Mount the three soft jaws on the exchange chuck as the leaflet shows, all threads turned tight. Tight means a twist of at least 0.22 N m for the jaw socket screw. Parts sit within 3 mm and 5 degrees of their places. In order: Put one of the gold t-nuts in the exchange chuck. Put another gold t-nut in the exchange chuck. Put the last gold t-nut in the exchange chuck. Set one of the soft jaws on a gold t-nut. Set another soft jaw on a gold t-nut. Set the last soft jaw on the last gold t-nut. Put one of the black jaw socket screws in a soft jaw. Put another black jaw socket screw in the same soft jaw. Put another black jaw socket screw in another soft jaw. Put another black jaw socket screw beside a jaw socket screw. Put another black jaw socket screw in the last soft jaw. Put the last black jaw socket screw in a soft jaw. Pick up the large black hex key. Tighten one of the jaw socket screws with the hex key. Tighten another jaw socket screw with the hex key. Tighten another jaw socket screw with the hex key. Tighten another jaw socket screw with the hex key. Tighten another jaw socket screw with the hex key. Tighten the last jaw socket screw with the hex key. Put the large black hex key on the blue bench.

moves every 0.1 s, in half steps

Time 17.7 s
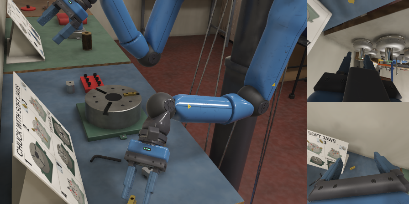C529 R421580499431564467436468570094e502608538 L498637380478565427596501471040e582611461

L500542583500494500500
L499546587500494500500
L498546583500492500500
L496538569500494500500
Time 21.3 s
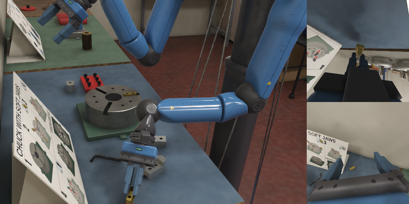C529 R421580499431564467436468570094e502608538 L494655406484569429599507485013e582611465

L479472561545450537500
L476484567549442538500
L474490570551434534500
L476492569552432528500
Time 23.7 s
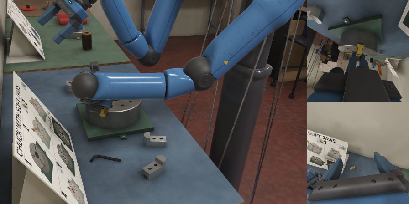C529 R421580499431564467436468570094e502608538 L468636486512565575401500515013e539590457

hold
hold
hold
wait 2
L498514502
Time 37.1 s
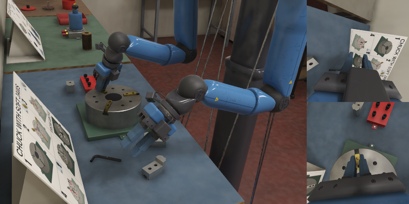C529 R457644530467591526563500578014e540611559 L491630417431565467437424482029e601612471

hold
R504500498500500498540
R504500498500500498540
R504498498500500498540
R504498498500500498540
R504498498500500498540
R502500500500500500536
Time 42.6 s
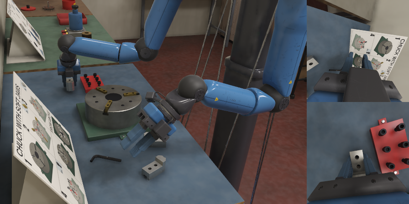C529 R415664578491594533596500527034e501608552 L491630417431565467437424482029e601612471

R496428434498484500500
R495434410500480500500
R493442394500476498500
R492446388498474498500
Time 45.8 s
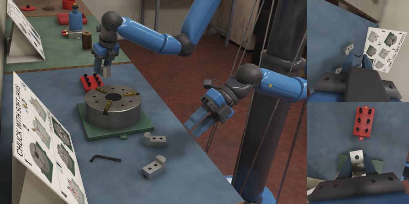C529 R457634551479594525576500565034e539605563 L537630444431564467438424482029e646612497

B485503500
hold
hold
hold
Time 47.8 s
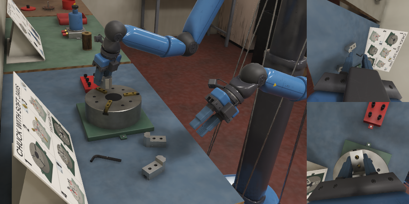C529 R458638532474594522565500576034e540603558 L539630445431565467437424481029e649612499

R501496488500498500500
R501496490500498500500
R501498492500498500500
hold
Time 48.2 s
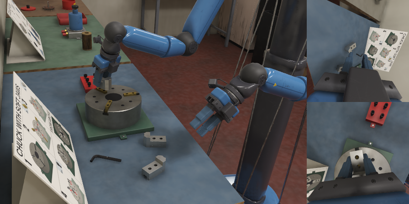C529 R458638529474594522564500577034e539602557 L539630445431565467437424481029e649612499

R502496498
hold
hold
R502496500
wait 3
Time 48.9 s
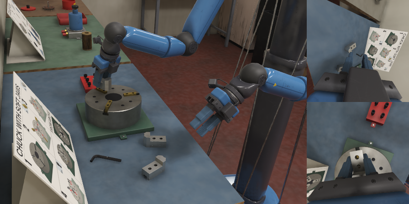C529 R457638529474594522563500577034e539602557 L539630445431565467437424481029e649612499

R504506501500498500500
R504516501500496500500
R504518501
R502512502
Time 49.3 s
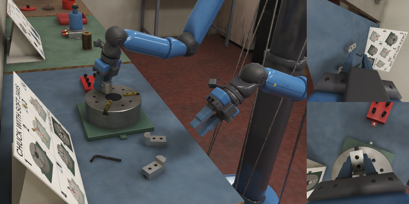C529 R458642529474594522562499578034e540603557 L539630445431565467437424481029e649612499

R500510500
R502508500
R502502500
R502498500
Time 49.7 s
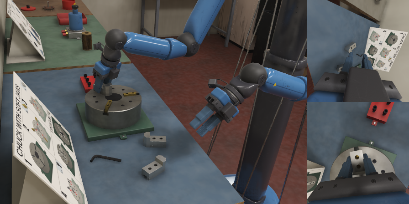C529 R458644529474594522562499578034e541603558 L539630445431565467437424481029e649612499

R502498500498500500500
hold
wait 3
R500500500500500500530
hold
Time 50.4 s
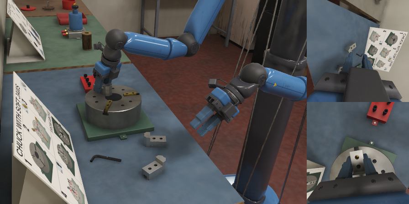C529 R458644529473594521562500578034e541603558 L539630445431565467438424481029e649612499

hold
hold
hold
hold
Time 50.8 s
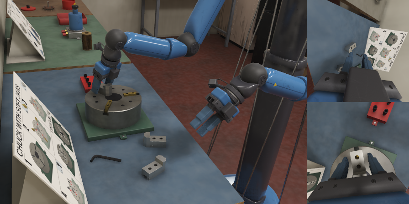C529 R458644529473594521562500578058e541603558 L540630445431565467438424481029e649612499

hold
hold
R502486500 L507486489500496500500
R502464500 L519462472500492500500
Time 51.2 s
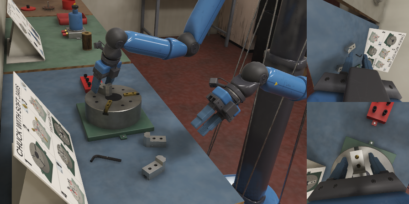C529 R458642529473594521562500578064e541603558 L541628443432565465438424480029e649612499

R511450491500496502500 L532440452500486498500
R533450470499486508500 L541424439500482498500
R556460449499478512500 L546414432500480500500
R575474434500470516500 L548412430500480500500
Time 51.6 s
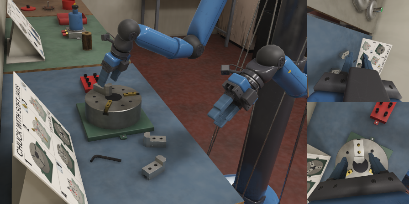C529 R467632521464592517552505585064e546605557 L550611430437565457441424472029e644612496

R582488426503466522500 L545418436500480500500
R585498423503466524500 L538430445500482500500
R583508423505468522500 L524452463498488500500
R582522426507470521500 L510478485
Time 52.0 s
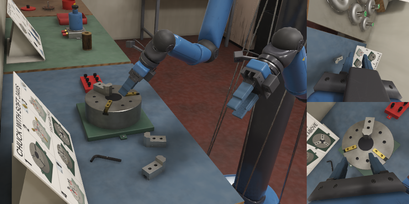C529 R485632504445583508527508596064e561609560 L557598420442564450445424466029e637612489

R578536428507470523500 L501496496
R576548432507472523500
R575554434507474521500
R573558435509476521500
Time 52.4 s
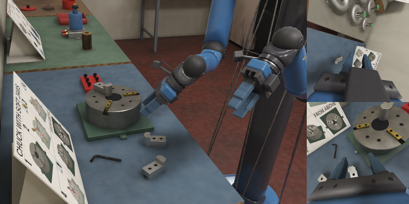C529 R502643489431572500505505600064e569611564 L557598420442564450444424466029e637612489

R563552440508478519500
R552542451508482517500
R535528470505488511500
R516512486
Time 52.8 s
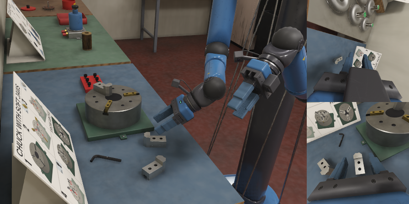C529 R512651480423564496494499600064e572611561 L557598419442564450444424466029e637612489

hold
hold
hold
hold
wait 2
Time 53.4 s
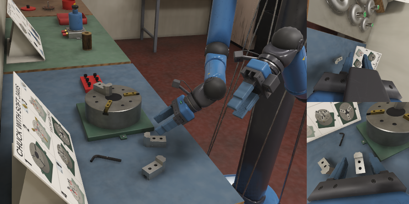C529 R512651480424564495494500600064e572611561 L557598419442564450444424466029e637612489

hold
hold
R498502500 L498498500
hold
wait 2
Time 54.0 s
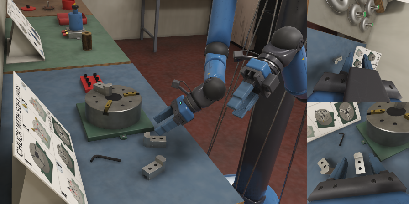C529 R512652480424564495494500600064e572611561 L556598419442564450444424467029e637612489

R496516500
R490534499
R488536497
R490532499
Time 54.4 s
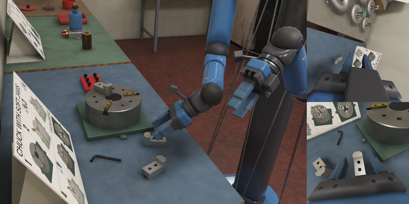C529 R510657480424564496494500600064e571610560 L556598420442564450444424467029e637612489

R490528499
R490526499
R490524499
R492522501
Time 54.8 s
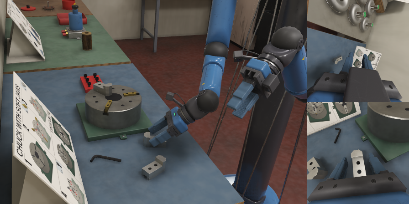C529 R508664480424564496494500600064e571610559 L556598419442564450444424467029e637612489

R496514500
hold
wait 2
R500500500500500500460
R500500500500500500460
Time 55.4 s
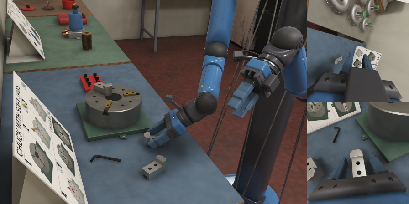C529 R507665480424564495494500600064e570610558 L556598419442564450444424467029e637612489

R500498500500500500460
hold
R500500502500500500460
R500500502500500500463
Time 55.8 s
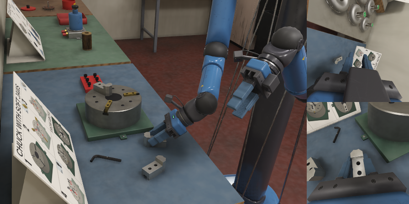C529 R507665479424564495494500600034e570610558 L556598419442564450444424466029e637612489

hold
hold
R500486502
R500460502
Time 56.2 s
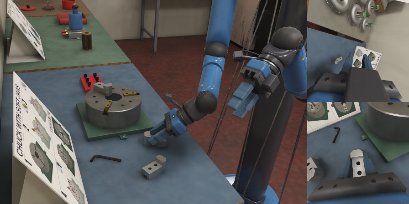C529 R507664480424565496494499600034e570610559 L556598419442564450444424466029e637612489

R491430509498496502500
R480412533500492500500
R468408554500490500500
R458410568500486500500
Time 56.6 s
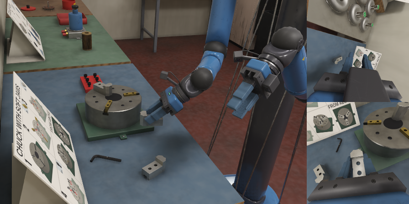C529 R502645488425565490487500599034e572612568 L556598419442564450444424466029e637612489

R449420579500484502500
R444430587498484502500
R441452594498482502500
R439478596500480502500
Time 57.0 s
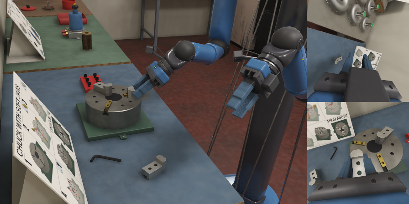C529 R491634505427565481475501597034e577612582 L556598419442564450444424467029e637612489

R446494587500482504500
R462500565500488504500
R477504541500492502500
R487502522
